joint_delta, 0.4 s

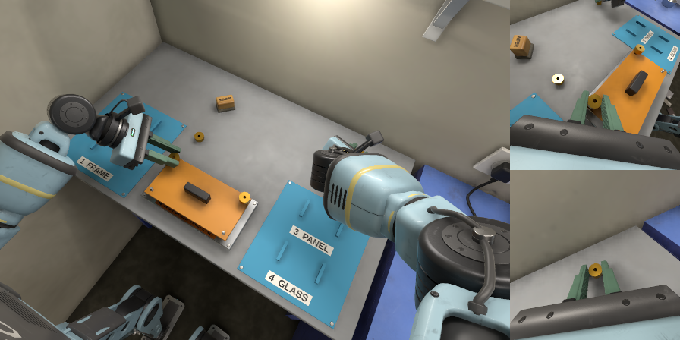R joints 80 18 -121 61 12 -50 -61, 644 -221 24, 78 -22 -58, -27 -96 0, 24. L joints 4 3 1 113 42 -80 122, 381 143 60, 36 -62 -70, -86 -50 0, 24. Torso joints 500. Base. Camera 183 -156 624, 42 19 -89, 50 -87 4

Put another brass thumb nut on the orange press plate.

R518515503536508484490488 L499500501500502501499512
